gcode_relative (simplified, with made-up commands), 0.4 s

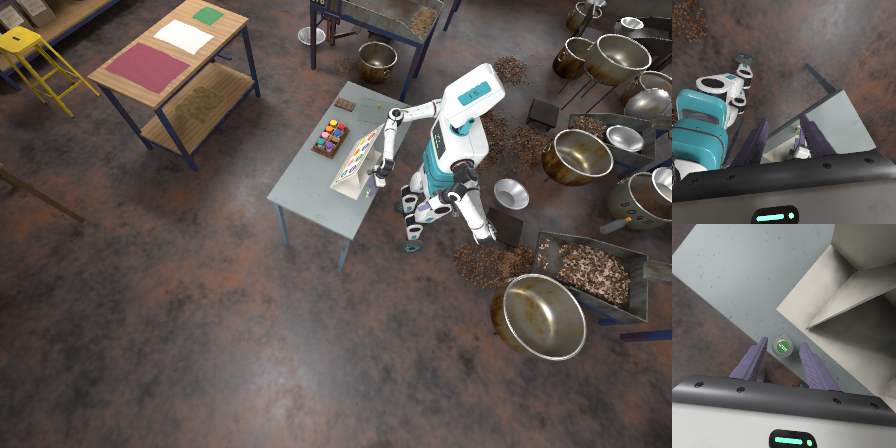R 473 111 74, 21 1 -98, 7 -100 0, 60. L 262 376 356, 15 -26 -95, 87 50 0, 57. Base. Camera 820 1051 1615, -8 -42 -91, -100 4 7

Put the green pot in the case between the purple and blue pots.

T1 G91 G1 X0.1 Y0.2 Z-13.5
